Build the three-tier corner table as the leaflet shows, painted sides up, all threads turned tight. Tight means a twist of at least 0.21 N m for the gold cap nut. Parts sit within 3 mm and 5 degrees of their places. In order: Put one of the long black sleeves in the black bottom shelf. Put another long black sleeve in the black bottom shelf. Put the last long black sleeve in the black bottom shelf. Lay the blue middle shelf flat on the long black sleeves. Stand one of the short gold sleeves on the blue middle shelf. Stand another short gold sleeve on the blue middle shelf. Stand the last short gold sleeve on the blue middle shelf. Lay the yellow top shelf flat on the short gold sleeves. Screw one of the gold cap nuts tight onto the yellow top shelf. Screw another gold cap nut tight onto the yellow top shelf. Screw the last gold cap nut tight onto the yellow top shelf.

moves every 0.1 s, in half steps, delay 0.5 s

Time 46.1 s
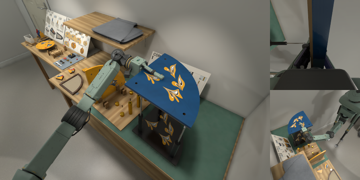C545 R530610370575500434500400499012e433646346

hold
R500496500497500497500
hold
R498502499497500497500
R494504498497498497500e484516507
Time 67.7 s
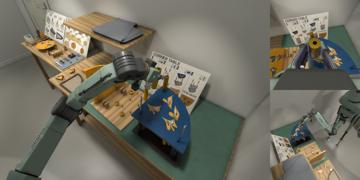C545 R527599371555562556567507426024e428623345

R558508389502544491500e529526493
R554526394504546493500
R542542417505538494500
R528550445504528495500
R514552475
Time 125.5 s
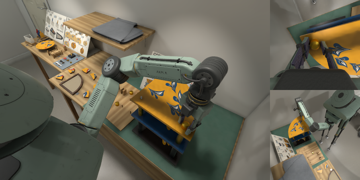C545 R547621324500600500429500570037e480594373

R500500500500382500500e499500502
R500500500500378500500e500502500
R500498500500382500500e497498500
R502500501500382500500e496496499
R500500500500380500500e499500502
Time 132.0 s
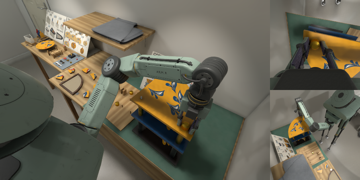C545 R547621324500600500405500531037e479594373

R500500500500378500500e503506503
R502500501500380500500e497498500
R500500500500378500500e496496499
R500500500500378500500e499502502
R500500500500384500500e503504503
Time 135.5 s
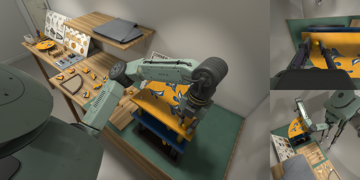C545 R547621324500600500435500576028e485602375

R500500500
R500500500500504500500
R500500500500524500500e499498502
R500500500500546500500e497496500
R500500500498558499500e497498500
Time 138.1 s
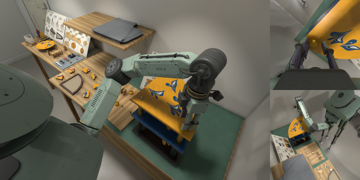C545 R544614329504600498483503598042e474596377

R417508600475410495500e367528499
R418524599477414499500e379528491
R421538595479418503500e390528484
R422552594481420507500e400524478
R425562588482424511500e413520473
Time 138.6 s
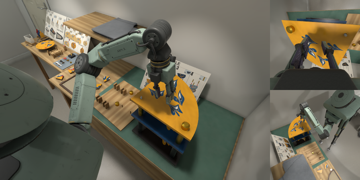C545 R524607354524597492417525549042e435599385

R427574585484422513500e421516469
R430584579487420515500e431512467
R435590570487416515500e442506466
R437598567487410515500e448504466
R440604561487404515500e458498466
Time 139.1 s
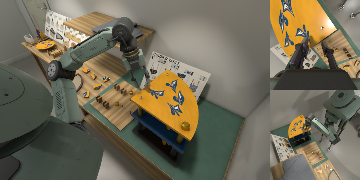C545 R503616379529596494407526474042e407606381

R443606554489402516500e469510481
R446608548490404515500e475528495
R447614544491408513500e480526496
R451612539494420513500e485516495
R453608536495434515500e493512499
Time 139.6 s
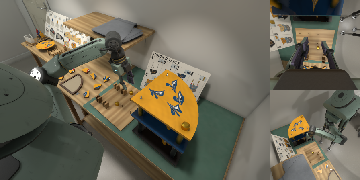C545 R486639398519598499450509414042e392609373

R462590528498454511500
R472568521501474508500
R485536511500488506500
hold
hold
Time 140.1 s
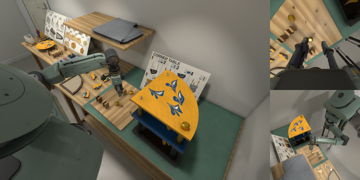C545 R472668410505600500527499404042e387614372

hold
hold
R500522500
R498544499503502500500e493518502
R498560499e496522505
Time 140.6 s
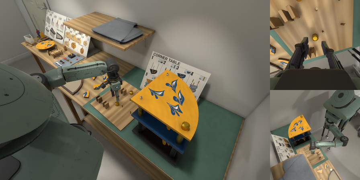C545 R467680414500600499544500410042e387616373

R498564499e495528506
R500560500e501524508
R502546501
R500526500
hold
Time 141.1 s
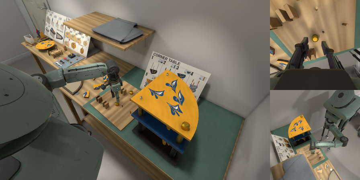C545 R467686414500600501543501410042e387619373

hold
hold
hold
R500500500500500500460
R500500500500500500460
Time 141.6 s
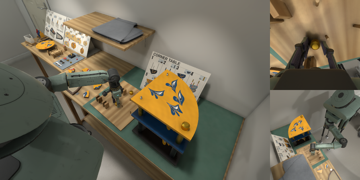C545 R467698414500600501543501410042e387624375

R500500500500500500460
R500500500500500500462
hold
hold
hold
hold
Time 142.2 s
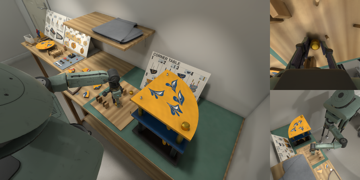C545 R467697414500600501543501410031e386624375

hold
hold
R503478500500496500500
R506452500501488498500
R521424500505464497500
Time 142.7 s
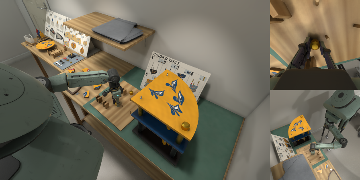C545 R467697414500600501543501410027e386624375

R540408500510438495500
R555400500512422495500e533456510
R565396498512414492500e540478521
R569394496511414491500e548484528
R568392495509418489500e557478528
R565394495506426490500e561458518
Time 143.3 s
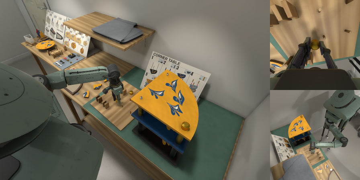C545 R471684414501600505564503423027e388617374

R566392493503430490500e568462522
R565396492502434491500e572458517
R567392492502434491500e581460516
R570396492499434492500e586458510
R574402490498434490500
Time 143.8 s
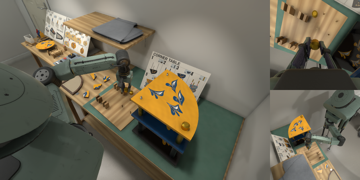C545 R488656413502599515599500485027e401609379

R584408488497428492500e607458502
R591420486495426490500e613468500
R602436485492420491500
R609452483489414491500e630480487
R612474483487412494500
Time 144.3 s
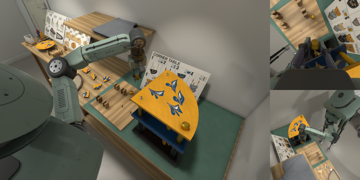C545 R506629410500599515590493544027e423598382

R602498485487420494500
R573516492490440497500
R541526495494462498500
R516520500498480499500
R504510501
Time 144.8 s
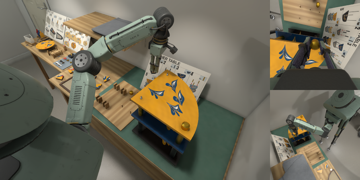C545 R532613405499600505538496592027e455592380

hold
hold
hold
R499504502
R499508502
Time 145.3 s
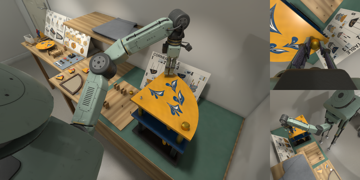C545 R543617404499600500506500600027e465594379

R499510502
R500510500
R500510500
R500510500
R500508500
R500508500
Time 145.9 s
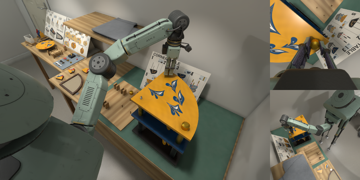C545 R543618404499600500506500600027e465594379

hold
R500502500
hold
hold
R500502500500550500500e499504504
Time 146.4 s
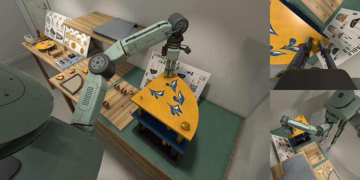C545 R543621404499600500507500600027e464595380

R500502500500600500500
R500502500500624500500e502516510
R501502498500624500500
R501502498500624500500
R500502497498626499500e501516508
R500502497498624499500e497506503
R500502497498626499500e499502502
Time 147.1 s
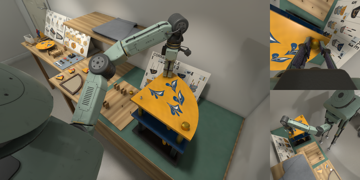C545 R543621404499600500549500587027e464597382

R498502499498624499500e497502503
R497502497499624502500e497502503
R497502497499626502500e499500502
R497502497497626500500e499500502
R497502497499626502500e500500500
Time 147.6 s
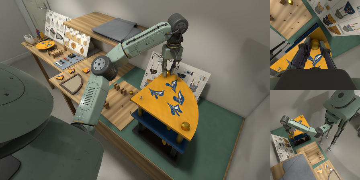C545 R543621404500600501600500494027e465600383

R497502497499626502500e500502500
R496502499499624502500e500502500
R496502499499624502500e500500500
R497502500499626502500e500500500
R497502500499624502500e500500500
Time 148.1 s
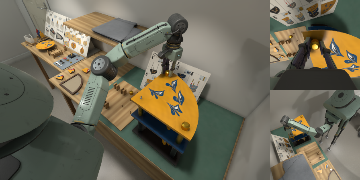C545 R543621404500600501539500408027e465600383

R497502500499626502500e500500500
R497502500500628503500e500500500
R497502500500626503500e501500498
R499502502499626502500e504500498
R499502502500624503500e504500498
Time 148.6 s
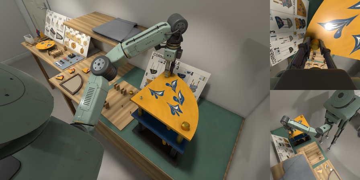C545 R543621404500600500435500424027e465600383

R499502502502624501500e502500501
R499502502500624500500e500500500
R499502502500614500510e500500500
R500502500502568501509
R498500499502508501500
